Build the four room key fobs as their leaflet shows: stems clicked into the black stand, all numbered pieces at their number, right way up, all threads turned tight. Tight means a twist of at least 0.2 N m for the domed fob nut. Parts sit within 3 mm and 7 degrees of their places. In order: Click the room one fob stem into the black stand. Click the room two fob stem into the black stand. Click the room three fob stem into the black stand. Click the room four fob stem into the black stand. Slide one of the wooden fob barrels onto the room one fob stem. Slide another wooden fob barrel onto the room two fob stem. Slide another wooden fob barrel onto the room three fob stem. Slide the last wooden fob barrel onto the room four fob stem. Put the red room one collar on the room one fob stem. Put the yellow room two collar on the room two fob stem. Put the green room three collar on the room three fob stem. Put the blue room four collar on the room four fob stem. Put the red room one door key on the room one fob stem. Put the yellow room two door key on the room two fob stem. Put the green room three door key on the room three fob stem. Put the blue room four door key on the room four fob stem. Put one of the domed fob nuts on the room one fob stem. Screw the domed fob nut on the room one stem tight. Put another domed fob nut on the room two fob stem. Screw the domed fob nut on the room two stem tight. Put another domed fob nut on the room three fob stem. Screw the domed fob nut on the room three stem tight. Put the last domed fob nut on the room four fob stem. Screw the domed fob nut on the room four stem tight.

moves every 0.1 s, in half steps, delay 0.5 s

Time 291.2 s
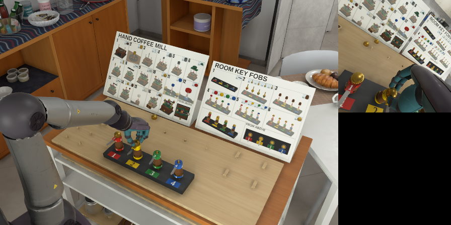C539 R467713472499600500572501569017t514531624i524563625m506564625r490543556l478542551e421613383

R502500498500638498500t502515496
R502500498500642500500t502517495i499493498m499493497
R502500496500642500500t502518494m499492497
R500500496498642500500t503518494i499494498m499493497
R500500496498642502500
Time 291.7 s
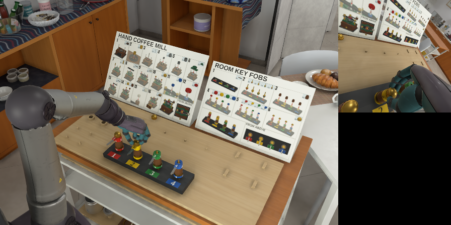C539 R467713472500600500600500507018t515530624i524563625m507563625r490543556l478542551e425614394

R500500496500642502500
R500500496500640502500
R500500496500622502500t503519494i498493498m500492497
R500500496500596502500t502520494
R500500496500576502500t502520493e509518524
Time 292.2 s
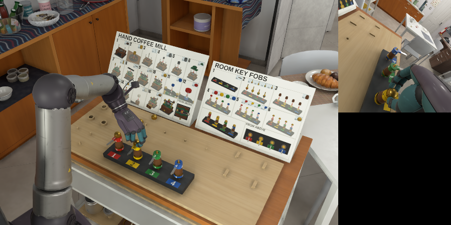C539 R467713472501600500555500417018t515530624i524562625m506563625r490543556l478542551e430622417

R500500496500566502500e472520535
R500500496502558502500e446524546
R500498498502540502500
hold
hold
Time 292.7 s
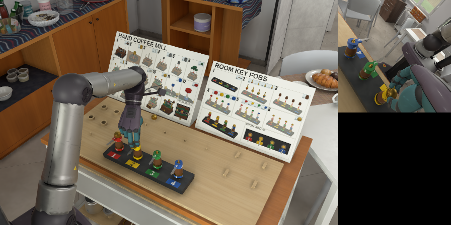C539 R467714472501600499475500403018t514530624i523562625m506563625r490543556l478542551e435629427

hold
hold
R500498498502496500500t503514496i500495498m500494497
R500498498502488500500t501504499i500499499m500498499
R500498498502466500500t500499500i500501500m500501500
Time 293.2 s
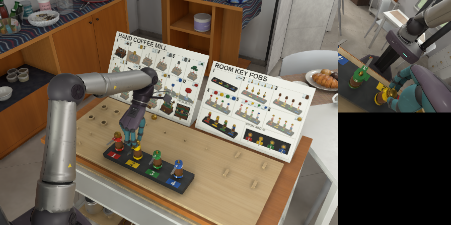C539 R467713472500600499450499413018t514530624i523562625m506563625r490543556l478542551e429632433

R500498496502440502500t499497500i499503500m500503500
R500498498502404502500t499496500i500504500m500504500
R500498498502378502500i500503500
R498498500500360500500
R498498500500354500500t501500500i500501500m500502500r500499502l500499502
R498498500500352500500t501500500i500502500r500499503l500499503
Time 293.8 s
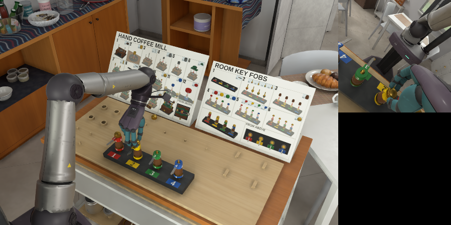C539 R467713472500600499465500406022t514527624i523564625m506564625r490543556l478542551e427631432

R498498500500352500500r500498507l501498506
R498498498500352500500r500500505l500499504
R498498498502352500500r500499503
R498498498502350500500r500500502l500500502
R496498498502354500500r500500502
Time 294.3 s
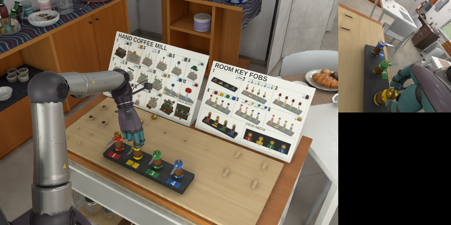C539 R467713472499600500559500419028t514525624i523567625m506568625r490542557l478541552e420622419

R496498496502376498500r500500502
R496498498502400498500r500500502l501500501
R498498498502416500500
R500498498502426500500r500500502l500500501
R502498498502434500500l500499501
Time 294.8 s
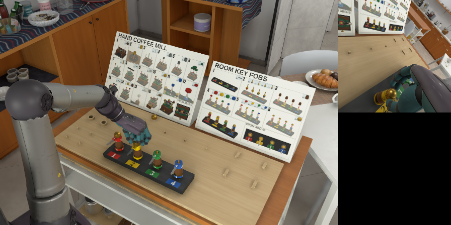C539 R467713472499600499599501516029t515525624i523569625m506569625r490541563l478540557e420614394

R502498498502444500500
R502498498502448500500
R502498498502450500500
R502498498502450500500
R502498498502450500500
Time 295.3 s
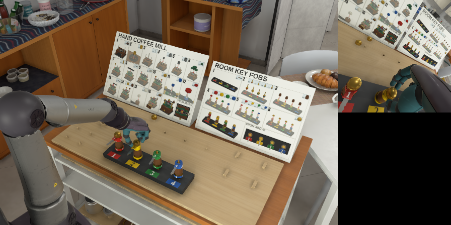C539 R467714472500600499569501573029t515525624i523569625m506569625r490541566l478540559e420613383

R500498498500444500500
R500498498502436500500
R500498500502432500500
R500496500504428500500
R500498500502408500500
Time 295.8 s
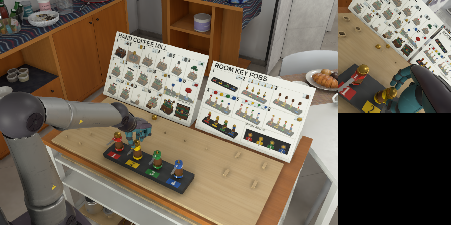C539 R467714472500600499537501593029t515525624i523569625m506569625r490541566l479539559e421613383

R500498498500384500500
R502498498500364502500e570526591
R502498498500356502500
R500500496500352502500
R500500496500352502500
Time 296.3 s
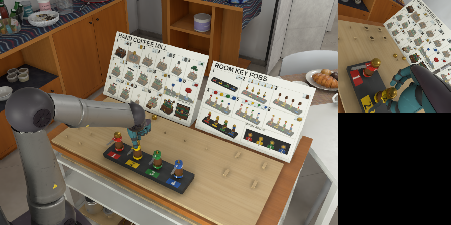C539 R467713472500600499486501599029t515525624i523569625m506569625r490541566l479539559e426614390

R500500496498352502500
R502500496498352502500
R502500496498352500500e525542573
R502500496498354500500
R500500498498376500500
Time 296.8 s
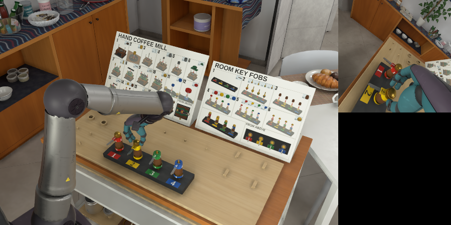C539 R467713472501600501407500537029t515525624i523569625m506569625r490541566l479539559e441621408

R500500498498404500500
R500498498498426498500e508510510
R500498498498434498500e532510493
R502498498500440498500e559514481
R502498498500458498500e553514480
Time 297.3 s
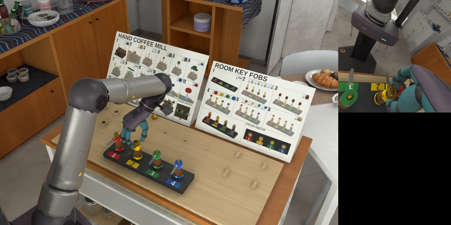C539 R467713472499600501423500437029t515525624i523569625m506569625r490541566l479539559e447628422

hold
hold
hold
hold
Rt500504500i500497500m500496500
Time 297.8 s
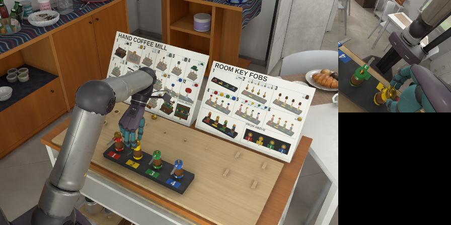C539 R467713472500600500462500408029t515525624i523569625m506569625r490541566l479539559e454631420

R500500498500502500500
Rm500496500
R500498498500504500500t500499500i500497500m500496500
R500498498502516500500
R500498496502534500500i500497500m501500500
R500500496502570500500t501506499i500499500m500498499
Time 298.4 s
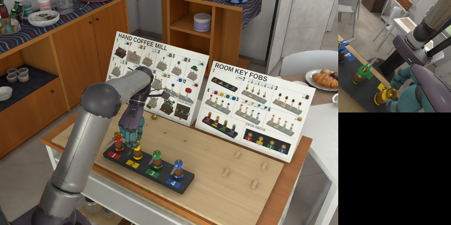C539 R467713472500600500464500407026t515526624i523567625m506567625r490541566l479539559e455631420

R500500496500604500500t502518495i499495498m500492496r500500497l500500498
R500498498500628500500t503528490i499489496m499487494l501500497
R500498496500636502500t504530488i498487495m499486493
R500498496502640502500t504530488i498486495m499485494r500500497l501501497
R498498496502642502500t504530488
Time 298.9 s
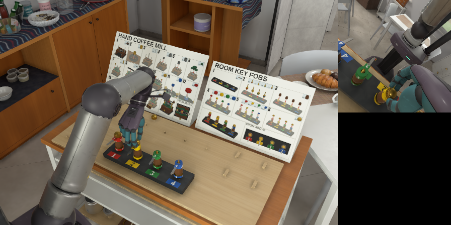C539 R467713472500600500452500412023t515526624i523564625m506564625r490541566l479539559e456631419

R498496498500642500500r500500497l500500498
R498498498500642500500t504529489r500500497l500500498
R498498498502642500500t503527489i498488496m501487494l500500498
R498498498502642500500t503524491i498489497m501489495r500501497l500501498
R500498498502642500500t502522492i499490497m500490496l500501498
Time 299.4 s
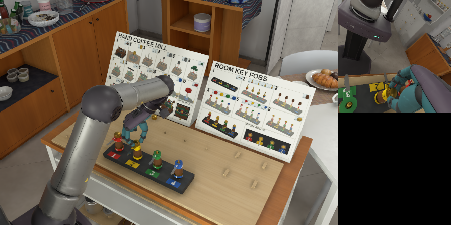C539 R467714472500600500401500487017t515531623i523563624m505562624r490541562l479540556e455625408

R500498496500636500500t502521493i499491497
R498498496502618498500t501519493i499492497m500491496r499501498l500501499
R500498498502596498500t501517495m500492497
R500498498500580498500i498493498r499501499l500501499
R500498498500570498500t502518494i498492497m500490496r500501499
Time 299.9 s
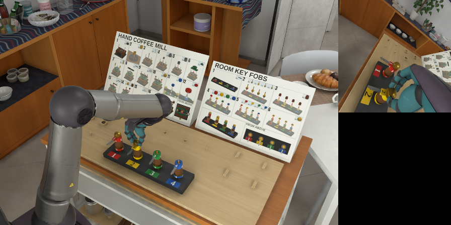C539 R467714472500600499440501580017t515530624i523563625m506562625r491541558l479540553e438616392

R500498498500562498500t501513496i499494498m500493497
R500498498502556498500
R500498498502552500500t501515496i499493498m499492497
R500498498502550500500t501516495i499492498
R500498498500550500500m500491497
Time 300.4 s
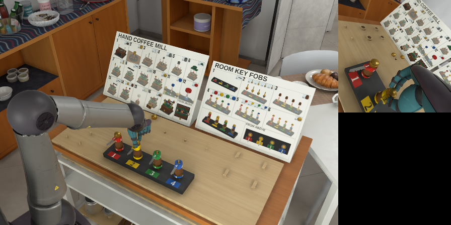C539 R467714472499600499515501599018t514530624i523563625m506563625r490542556l478542551e424613384

R500498498500552500500
R500498498500558500500t502517495m500490496
R500498498500564498500t503519494i498491497m499489495
R502498498500568498500t503520493i498490497m499488495
R502498498500578498500t503521493
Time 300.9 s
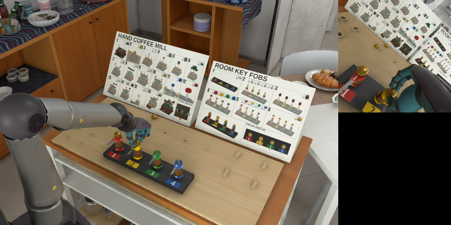C539 R467714472499600500553500585018t515530624i524563625m506563625r490543556l478542551e421613382

R502498498500600500500t502520493
R502498498500620498500t501514496i498493498m500492497
R502498498500634498500
R502498498500640498500t501517495i498492498
R502500498498642500500t502519493i499492497m500491496e519536619
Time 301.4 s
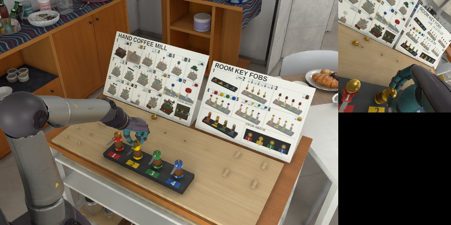C539 R467714472499600500584501554017t515531624i524563625m506563625r490543556l478542551e423613385

R500500498498642500500t502520493i499492497
R500500496498642500500
R500498496500640500500
R500498496500640502500t503521493i499492497m500490496
R500498496500632502500
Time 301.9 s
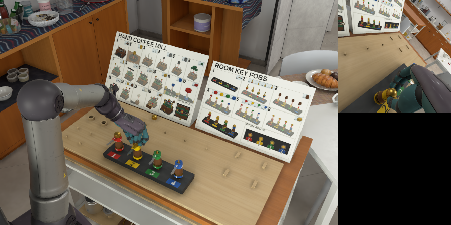C539 R467713472500600501594500466018t514529624i523563625m506562625r490543556l478542551e427617406

R502498496500610502500
R502498496500586502500
R500500496500570502500e497516528
R500500496502564502500e460520540
R500498496502550500500t503522493e448522542
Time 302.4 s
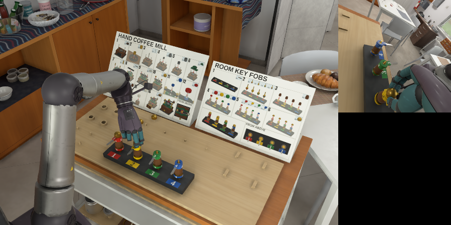C539 R467714472501600500517500401018t514530624i524562624m506562625r490543556l478542551e433627425

hold
hold
R502498496502504502500
hold
hold
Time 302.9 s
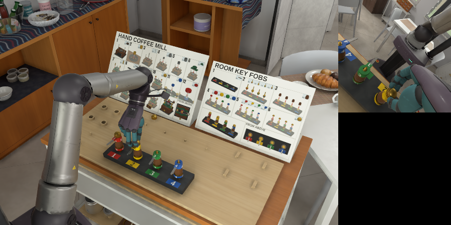C539 R467714472500600499458499409018t514529624i524562624m506562625r490543556l478542551e430631432

R500498498502496500500t503515495i499495498m500493497
R500498498502488500500t501504499i500498500m500498499
R500498498502466500500t500499500i500501500m500501500
R502498496502440502500t499497500i500503500m500503500
R502500498500408502500t499496500i500504500m500504500
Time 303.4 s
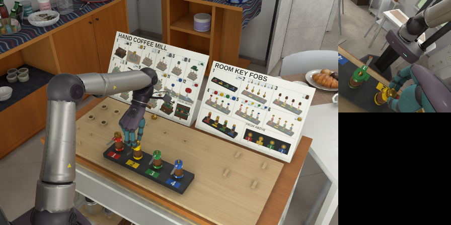C539 R467714472500600499450499413018t514529624i524562624m507562625r490543556l478542551e428632433

R500500498500382500500
R498498498500366500500i500501500m500503500r500500501
R498496498500360500500t501500500i500501500r500499502l500499501
R500498500500358500500t501500500r500498506l501498505
R500500500500358500500i500502501m500501500r500499504l500498504
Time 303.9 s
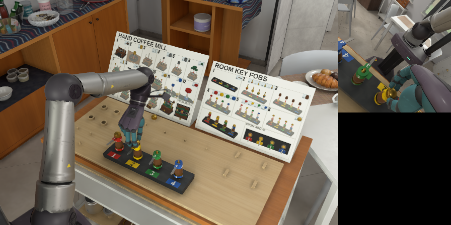C539 R467714472500600500472500404023t514527624i524564624m507565625r490543556l478542551e425630431

R500500500500358500500t501500500r500499506l501499506
R498500498502358500500r500499505l500499504
R496502498502358500500l501499504
R496502496502366500500r500500502l500500502
R496500496502404498500r500500501
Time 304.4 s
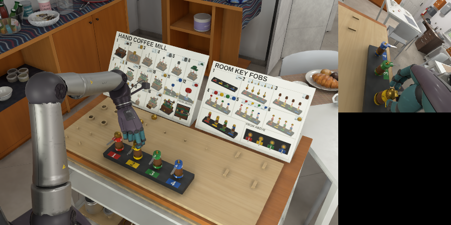C539 R467714472499600500565500424028t514525624i524567625m507568625r490541559l478540553e419621416

hold
hold
R500500498
hold
R500500498500500500500
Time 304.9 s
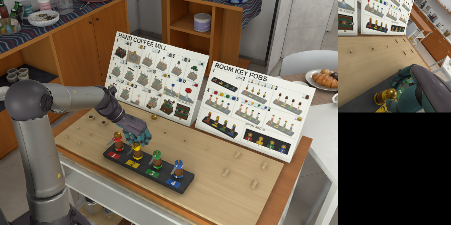C539 R467714472499600499599501516029t515525624i524568625m507569625r490540565l479539559e420614393

Rt500504500i500495500m500495500
hold
Ri500495500m500495500
R502498498500502500500t500503500i500495500m500495500
Rt500505499i499497499m499497499
Rt502518495i498491497m499492496r500501498l501500498
